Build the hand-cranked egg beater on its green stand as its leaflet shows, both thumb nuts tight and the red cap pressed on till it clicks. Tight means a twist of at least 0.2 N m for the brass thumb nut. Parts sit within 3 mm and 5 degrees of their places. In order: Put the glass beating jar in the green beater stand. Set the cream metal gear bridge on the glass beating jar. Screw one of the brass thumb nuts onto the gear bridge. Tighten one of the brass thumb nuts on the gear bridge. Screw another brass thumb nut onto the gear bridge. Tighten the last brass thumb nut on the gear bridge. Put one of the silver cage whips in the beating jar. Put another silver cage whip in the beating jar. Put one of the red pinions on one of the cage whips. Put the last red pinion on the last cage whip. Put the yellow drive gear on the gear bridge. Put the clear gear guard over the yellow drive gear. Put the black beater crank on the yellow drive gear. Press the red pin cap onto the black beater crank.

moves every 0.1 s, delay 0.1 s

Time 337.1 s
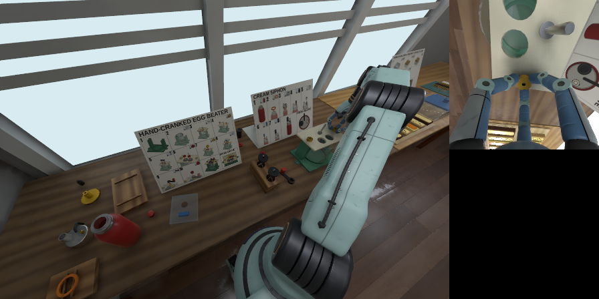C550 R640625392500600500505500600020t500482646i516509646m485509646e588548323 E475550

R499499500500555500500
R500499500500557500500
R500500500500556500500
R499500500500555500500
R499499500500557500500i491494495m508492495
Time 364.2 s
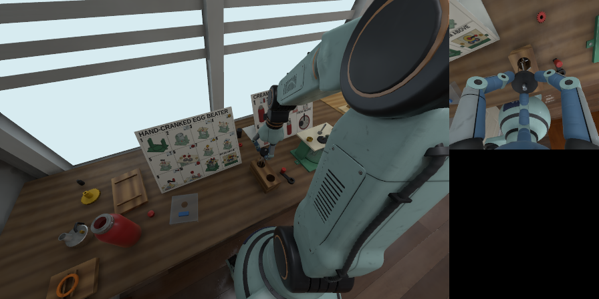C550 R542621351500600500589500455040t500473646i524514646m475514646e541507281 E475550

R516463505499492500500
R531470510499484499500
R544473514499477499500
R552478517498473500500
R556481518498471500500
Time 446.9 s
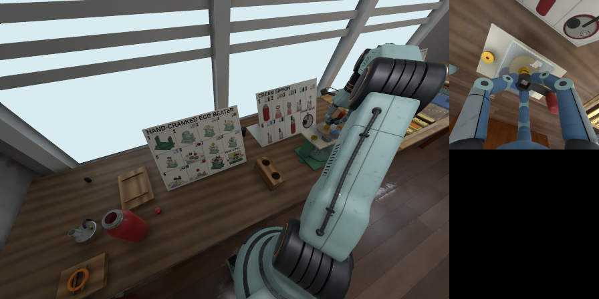C550 R625610390500600500591500541025t500481646i518511646m482510646e578535318 E475550

R500505500
R500505500
R500505500
R500505500
R500505500
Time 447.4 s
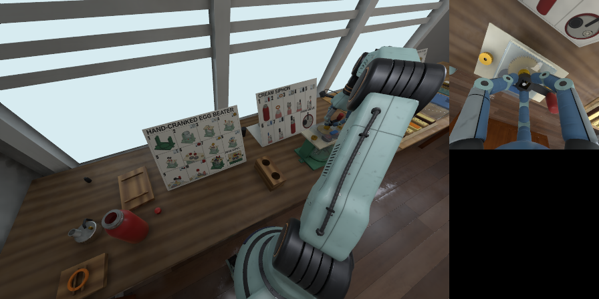C550 R625613390500600500591500541025t500481646i518511646m482510646e578535318 E475550

R499505500
R500500500i483488491m519491490
hold
hold
hold
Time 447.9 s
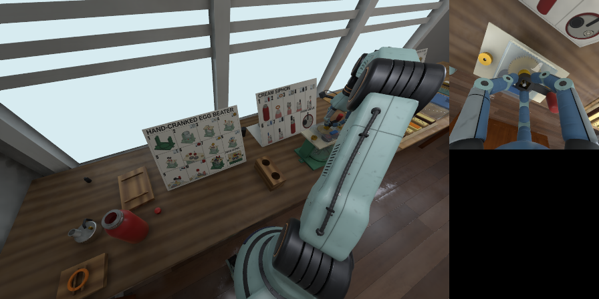C550 R625614390500600500591500541025t500481646i518511646m482511646e578535318 E475550

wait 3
Ri481489490m518489490
R499501500
R499502500
R500503500
R500504500
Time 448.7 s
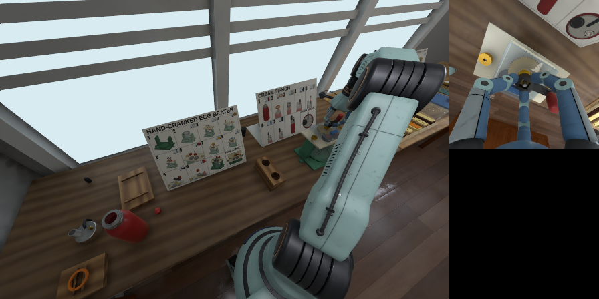C550 R625614390500600500591500541025t500481646i518511646m482510646e578535318 E475550

R500505500
R500504500
R500504500
hold
hold
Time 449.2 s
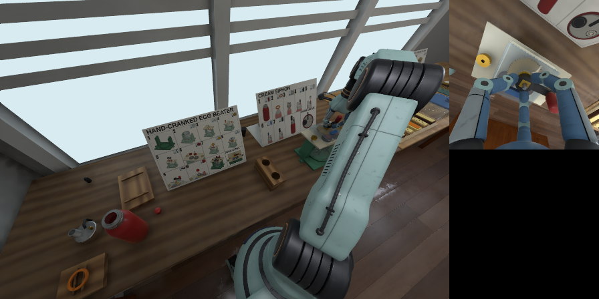C550 R625616390500600500591500541025t500481646i518511646m482510646e578536318 E475550

R500500500
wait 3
Rt500510496i487492494m514493494
Rt500503499i496497499m504498499
Rt500499500i501501500m499501500
Rt500497500i503502500m497501500
Rt500494500i504502500m496502500
Rt500492500i506503500m494504500
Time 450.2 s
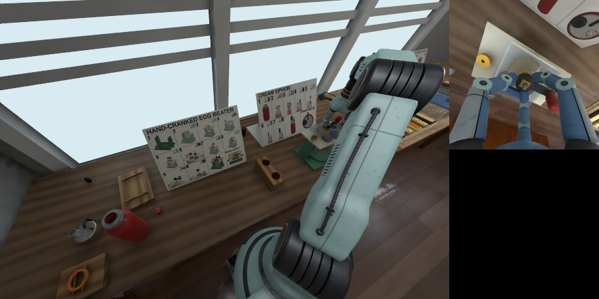C550 R625616390500600500591500541031t500478646i521513647m479512647e578536318 E475550

Rt500494500i504502500m496503500
Rm498501500
hold
hold
R500488500
R498477500501499500500
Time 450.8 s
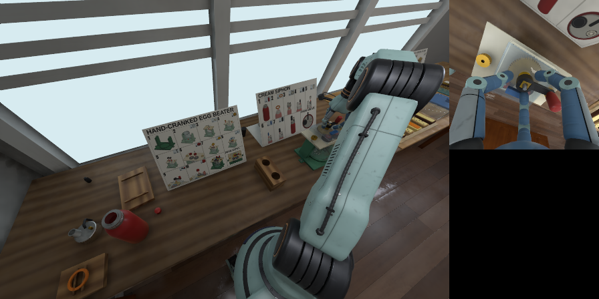C550 R625616390500600500591500541042t500471647i525515647m475514647e578536318 E475550

R490473496510495495500
R479475492519490490500t500501500i499499500m501500500
R465479485524485485500t500504499i494496498m505497498
R457486483526481482500t500501500i499499500m501500500
R450491481523477481500t500504499i495497498m505497498
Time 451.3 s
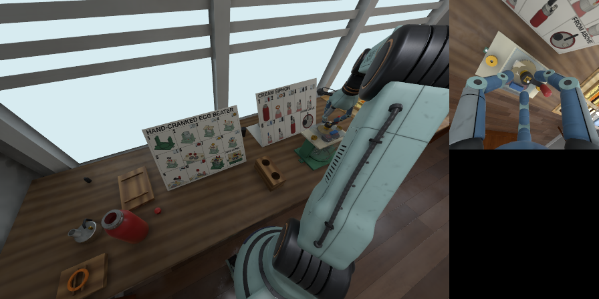C550 R617604388512596525583477551039t500472646i523514646m476514646e565518302 E475550

R444494479517475481500t500500501i501501501m499500501
R440496478510473483500
R439498478504473485500m498501501
R440499479499474487500
R440500480496474488500i501500500
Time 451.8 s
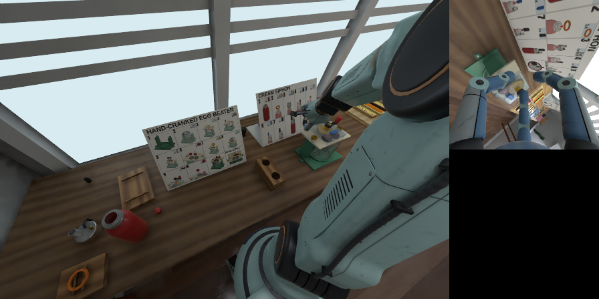C550 R590600379520579557544440567036t500473647i522513647m477513646e545505273 E475550

R440502480495473489500
R440504480496473490500
R439505480496472490500
R438505479496472490500
R439506478497472491500
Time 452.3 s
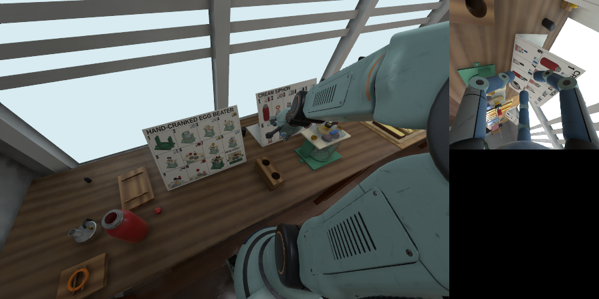C550 R554601366508578561488440579038t500473647i523513647m477513646e540504255 E475550

R440507477497472492500
R440507476498471492500
R441507474498471493500
R441509472498470493500
R442510472498470494500
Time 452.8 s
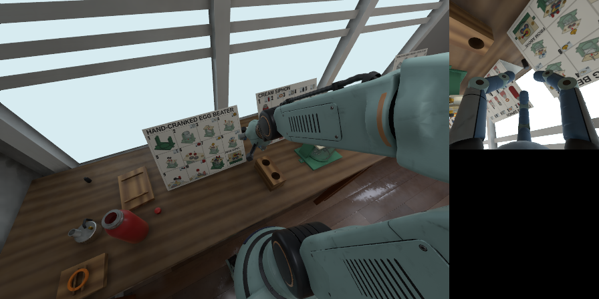C550 R522604353490580559440448561038t500473647i523513647m477513646e545504246 E475550

R441511472498470493500
R441512472498470493500
R442514472499470493500
R442516471499471492500
R442519471498471492500
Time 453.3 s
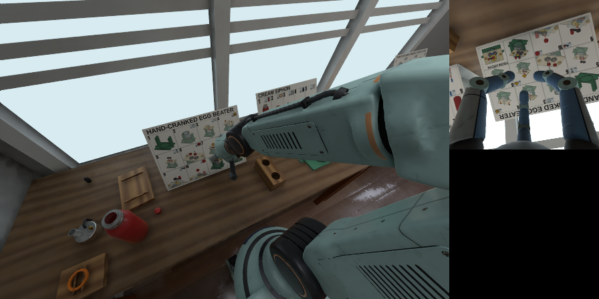C550 R495609339474583549412458524038t500473647i523513647m477513646e549504252 E475550

R444521472498471492500
R445524472499471492500
R446527472499471491500
R448530472499472491500
R449532473499473491500
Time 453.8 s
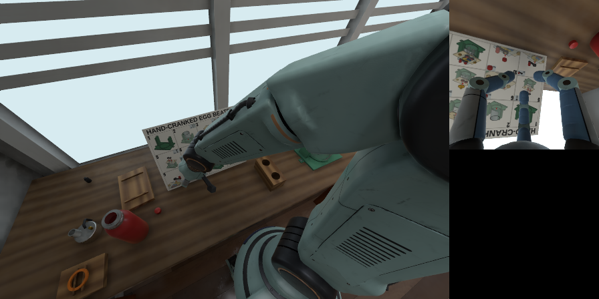C550 R462621322467589530408476470038t500473647i523513647m477513646e535505267 E475550

R451534475497474489500
R452538475495473485500
R456537478493475483500
R461533481492478482500
R471526485492483485500
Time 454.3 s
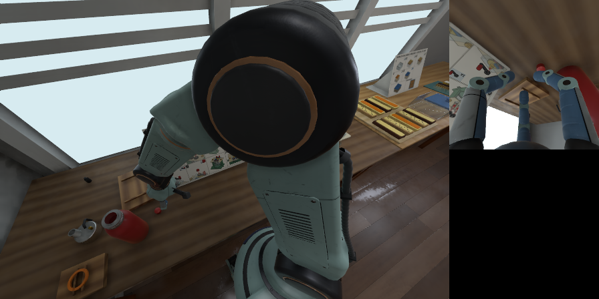C550 R437640307480597510429493430038t500473647i523513647m477513646e505515278 E475550

R481518490493488489500
R490509495496494494500
hold
hold
R500500500
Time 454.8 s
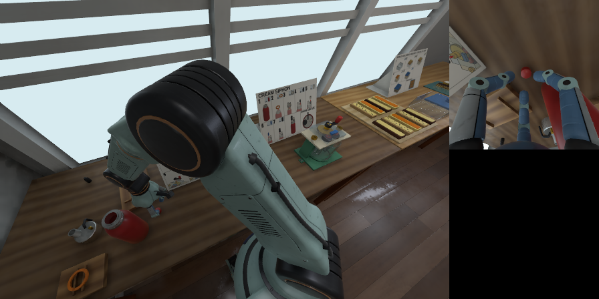C550 R429648302497600499443497418038t500473647i523513647m477513646e490525282 E475550

hold
hold
hold
R498508499500499500500
R496516498
R496520498
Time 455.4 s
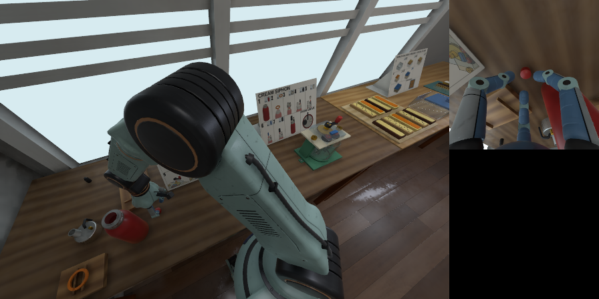C550 R428650302497600499443497418038t500473647i523513647m477513646e489526282 E475550

R496519498
R498516498
R500513499
R500508500
hold
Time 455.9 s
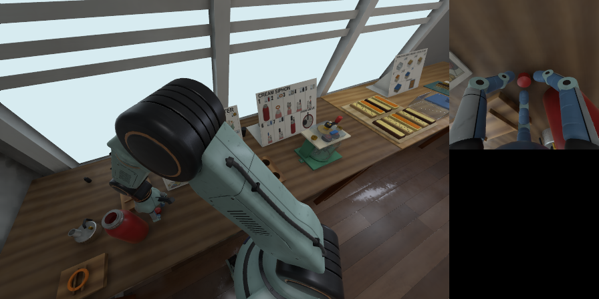C550 R427659301497600499443497418038t500473647i523513647m477513646e484531283 E475550

hold
Rt500507500i494497500m505497500
Rt500513500i489494500m510494500
Rt500509500m510494500
Rt500506500i495497500m505497500
Rt500504498i496497497m504498498
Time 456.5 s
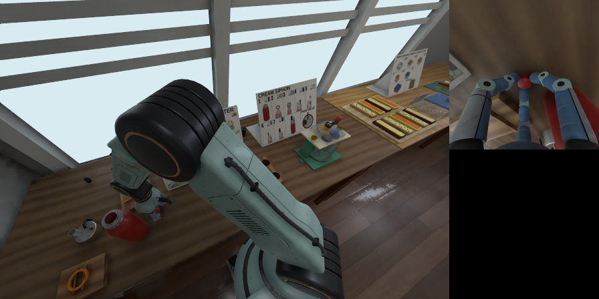C550 R426659301497600499443497418022t500482648i517510648m483510647e483531283 E475550

Rt500509496i490494494m509495495
Rt500512494i485491492m514492492
Rt500512494i485491492m515492492
Ri484491491m515491491
Rt500512494
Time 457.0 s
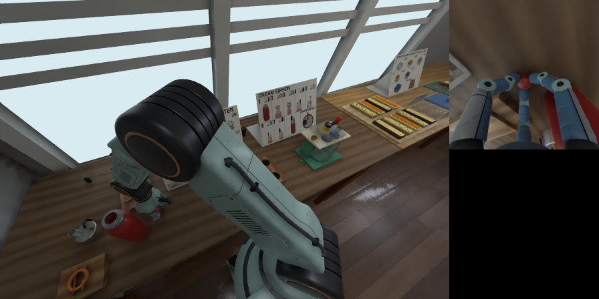C550 R427659301497600499443497418020t500484647i516509647m484509647e483531283 E475550

hold
Rt500509496i488493494m512494494
Rt500503498i496498498m504498498
Rt500499500i501500500m499500500
Rt500497500i503501500m498501500
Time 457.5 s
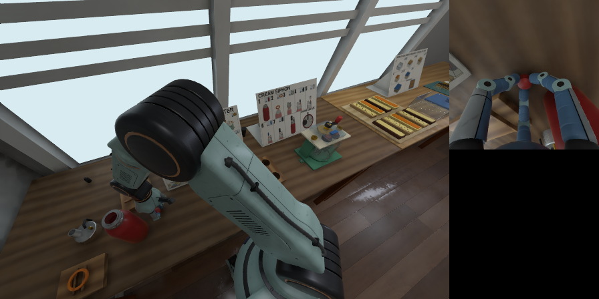C550 R426659301497600499443497418021t500483647i516510647m483509647e483531283 E475550

Rt500495500i504502500m496502500
Rt500487500i510506500m490506500
Rt500490500i507504500m493504500
Rm496503500
Rt500499500m500501500
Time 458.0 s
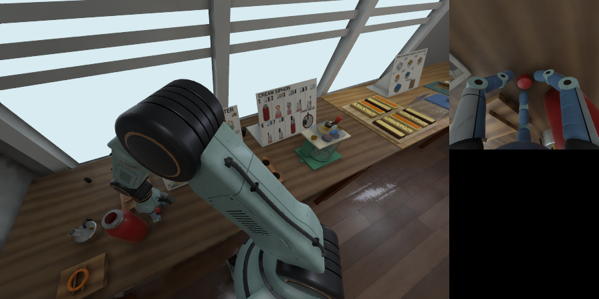C550 R426659301497600499443497418042t500471647i525514647m475514647e483531283 E475550

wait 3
R500492500
R500485500
R500483500
R500485500
R500491500
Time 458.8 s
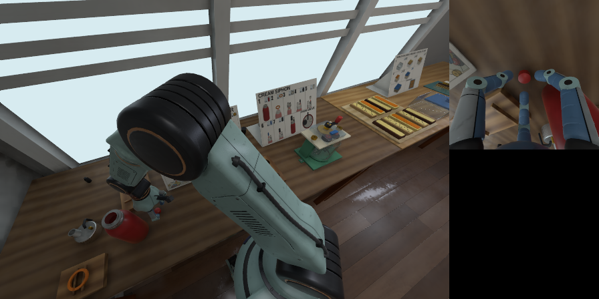C550 R426654301496600499443497418043t500470647i525514647m475515647e486529283 E475550

R500497500
hold
hold
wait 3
R500505500t500503499i496498499m503498499
R500511500t500507498i492496497m508495497
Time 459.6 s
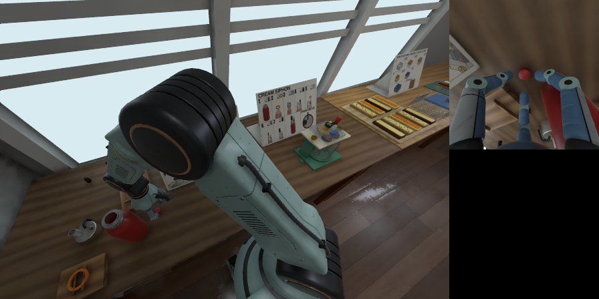C550 R426652301497600499443497418043t500471647i525514647m475515647e487527282 E475550

R499513500500500499500t500503499i497498499m503498499
R499513499t500499501i501501501m499501501
R500511499t500498501
R501509500
R500505500
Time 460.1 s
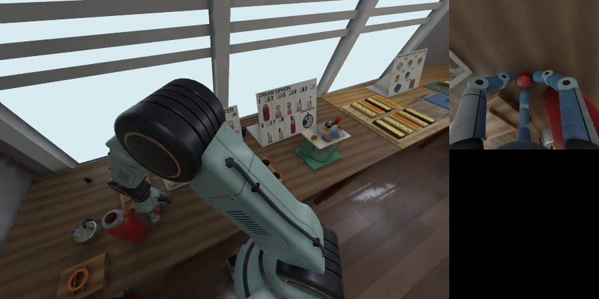C550 R426658301498600499443498418037t500473647i522513647m477513646e484531283 E475550

Ri501500500
hold
Rt500506500i495497500m505497500
Rt500512500i489494500m510494500
Rt500509500i492495500m508495500
Rt500504499i494497498m506496498
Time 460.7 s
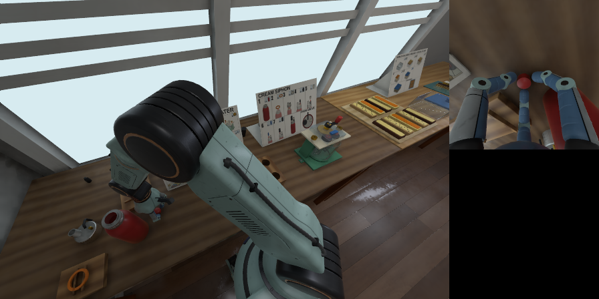C550 R426659301497600499443497418027t500479647i519511647m481511647e483531283 E475550

Rt500507496i490494494m510494494
Rt500511494i485491491m515491491
Ri486492492
hold
hold
R500491500
